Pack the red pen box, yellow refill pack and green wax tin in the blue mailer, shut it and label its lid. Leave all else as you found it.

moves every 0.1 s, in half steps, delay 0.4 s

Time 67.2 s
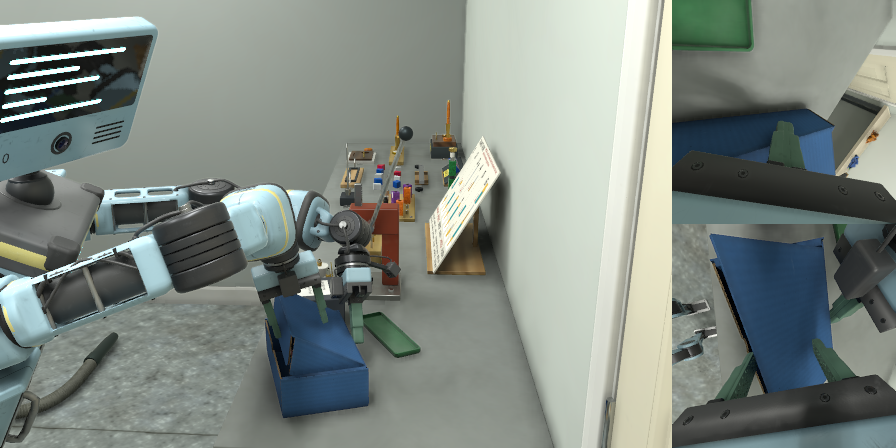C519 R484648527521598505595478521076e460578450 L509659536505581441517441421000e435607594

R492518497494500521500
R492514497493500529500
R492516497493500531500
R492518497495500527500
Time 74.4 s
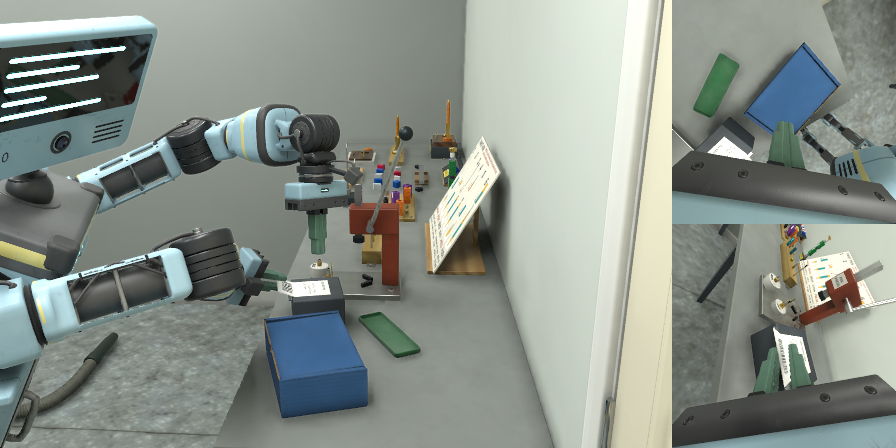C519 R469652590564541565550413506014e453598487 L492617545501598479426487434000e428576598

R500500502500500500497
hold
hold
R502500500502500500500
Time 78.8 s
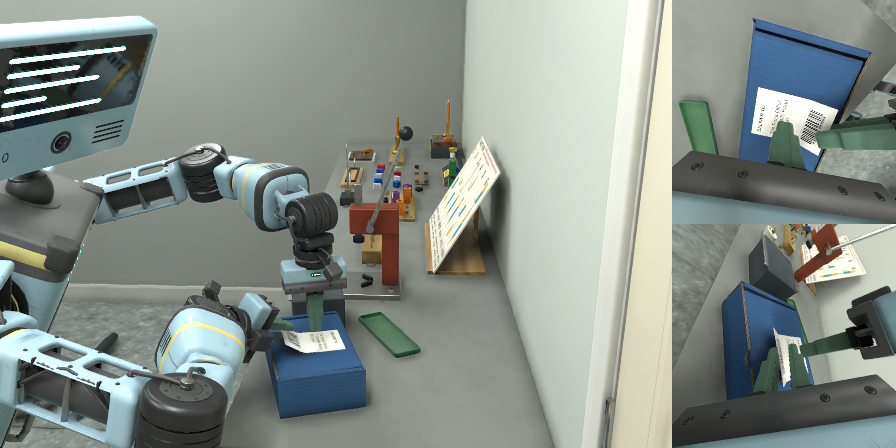C519 R476649529554545571553416513018e457617414 L490651532500600500403500478000e436589585

hold
hold
hold
hold
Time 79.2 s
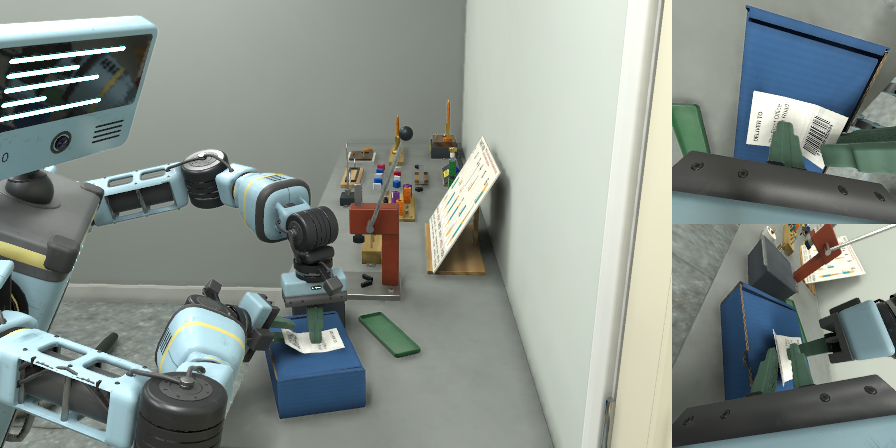C519 R476649529554545571553416512018e457617414 L490655532500600500402500478000e436591585

hold
R490492485 L502496500
R480480466 L502484500500500500540
R483466447 L498476500500500500540
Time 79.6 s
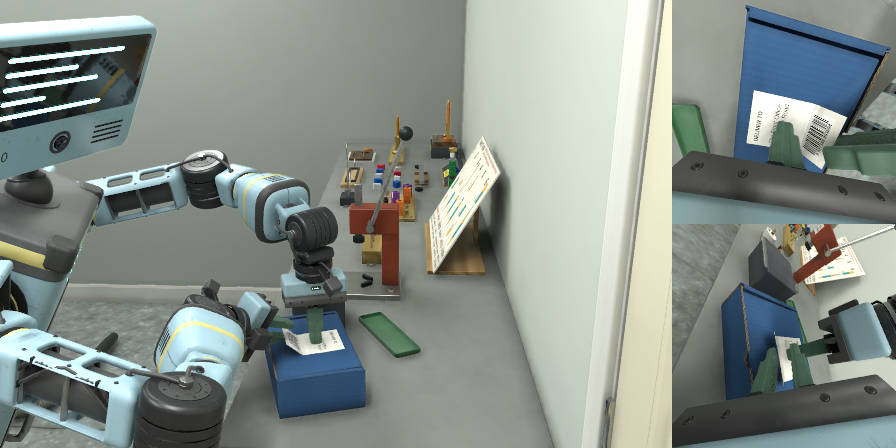C519 R476649529554544571553416512018e457617414 L490655532500600500402500478000e436591586

R489456433500500500532 L494478499500500500540
R496448420e453456414 L494484499500500500540
R501446415e443448411 L494486499500500500537
R503454431 L494486499
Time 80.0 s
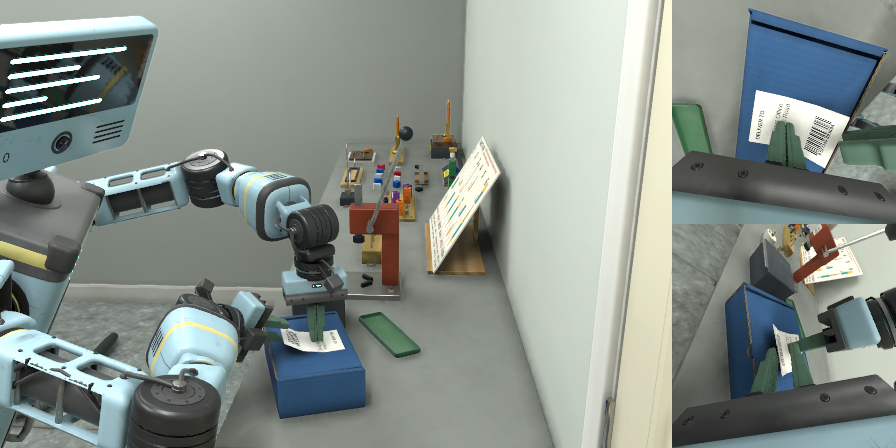C519 R473645523554544571553416512018e455614407 L490653532500600500402500478015e436590586

R501470452 L494490499
R502484476 L498506500502500498500
L500524500
L502532500
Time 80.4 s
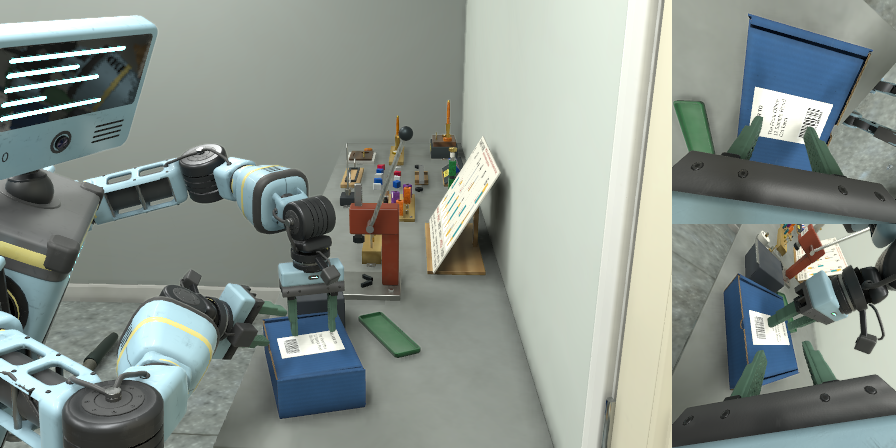C519 R473634506554544571553416512050e443605390 L488650531500600500402500478066e435588586

L502528500
L500522500500500502500
L500516500498500504500
L500510500500500500500
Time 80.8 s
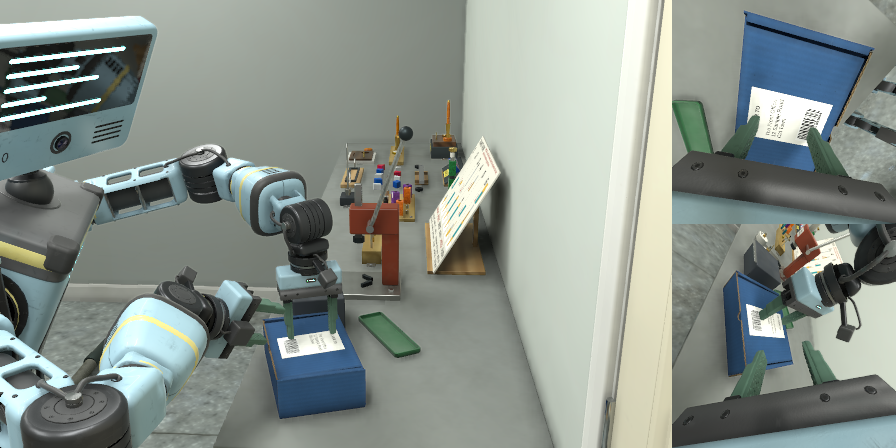C519 R473632503554545571553416512050e440604387 L488653531501600500402501478066e436589587

L500512500502500496500
L500510500501500494500
L500508500501500494500
L500494500
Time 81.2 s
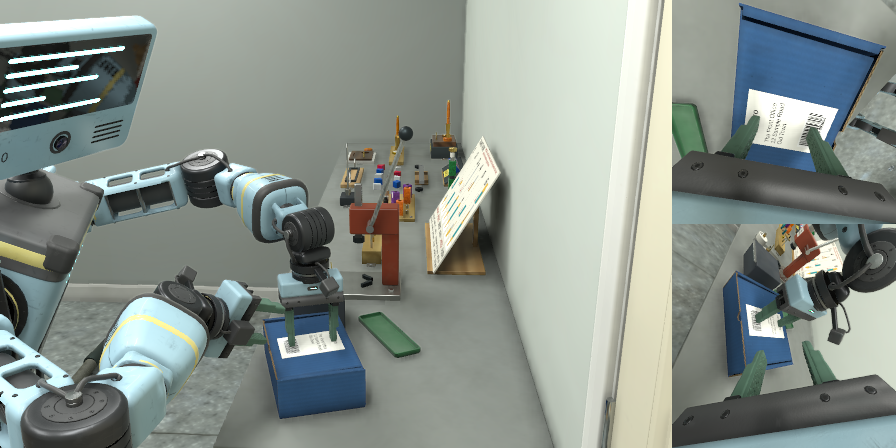C519 R473632503554545571553416512050e441604387 L488655531501600500403501478066e436591586

L500476500
L500444500500500502500
L498422502
L498414500498500502500
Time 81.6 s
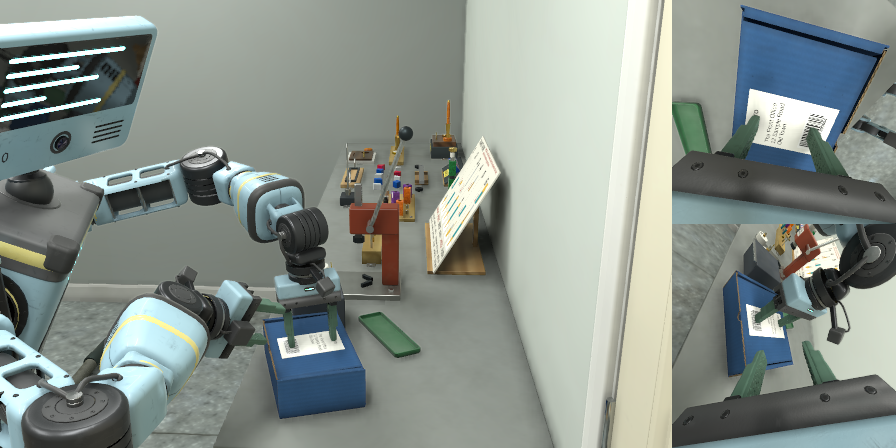C519 R473632503554545571553416512050e441604387 L488655531505600501403505478066e435589588

L500418500498500504500
L500438498
L500460498
L500480500
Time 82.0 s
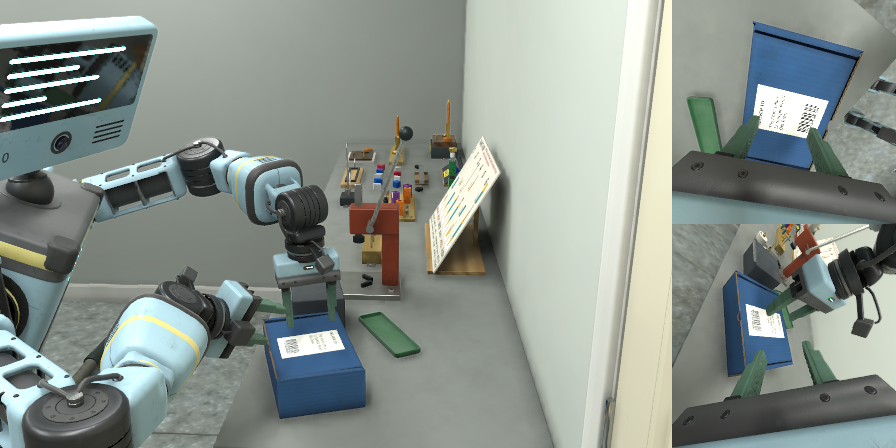C519 R473632503554545571553416512050e441604387 L488640531504600501403504478066e434583587

hold
hold
hold
hold
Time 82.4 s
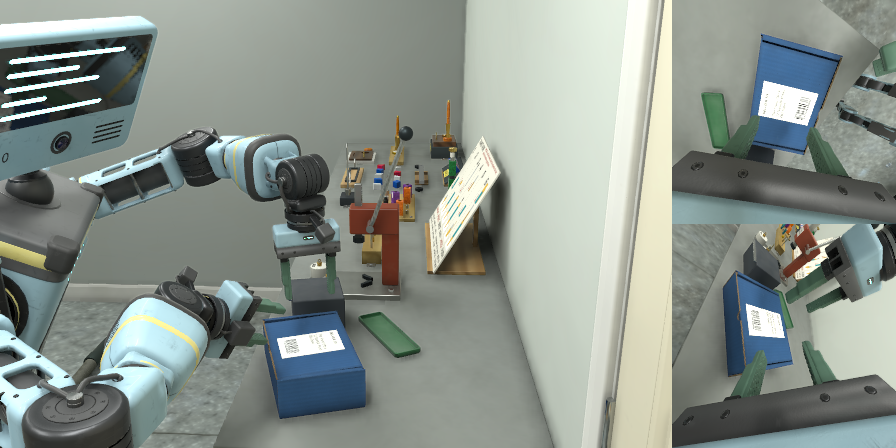C519 R473632503554545571553416512050e441604387 L488630532503600501403503478066e433579586

hold
hold
hold
hold
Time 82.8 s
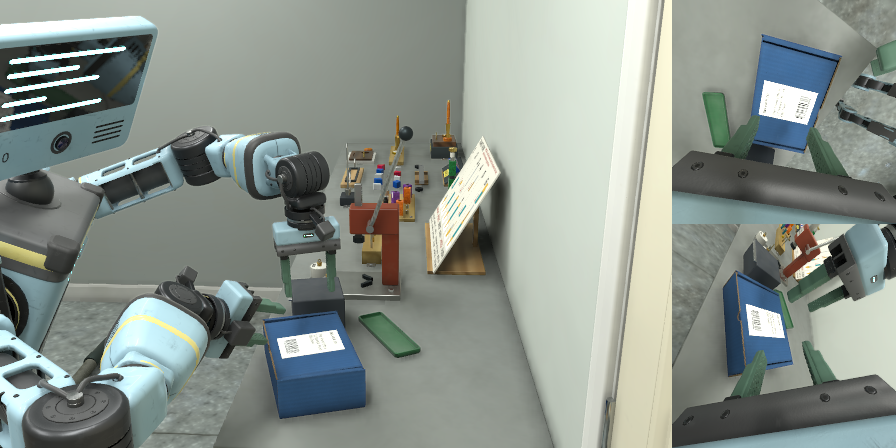C519 R473632503554545571553416512050e441604387 L488630531503600501403503478066e433579585

hold
hold
hold
hold
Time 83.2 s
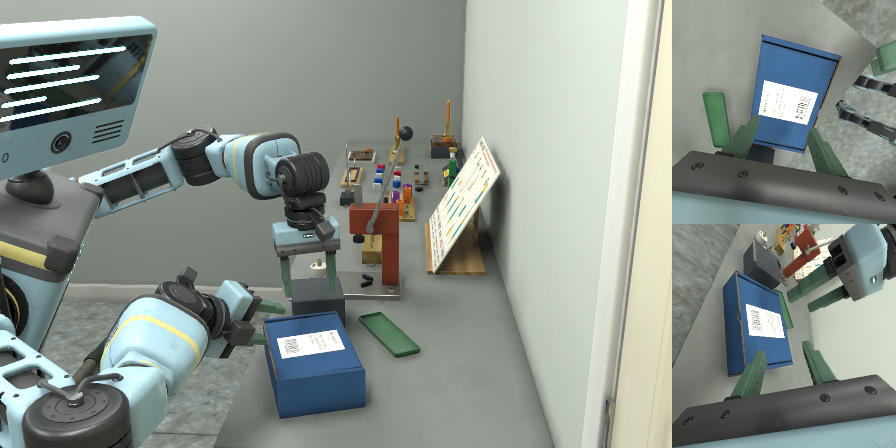C519 R473632503554545571553416512050e441604387 L488631531503600501403503478066e433579585

done
